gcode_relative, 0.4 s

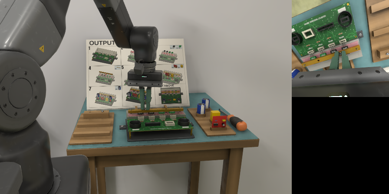R 452 -313 69, 0 0 -100, 32 95 0, 8. Base. Camera -345 -162 360, 94 -18 -30, -19 -98 0

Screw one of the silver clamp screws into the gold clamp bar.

G91 G1 X0.1 Y-0.4 Z0.0 A-0.2 B-0.3 C6.7 S22.6
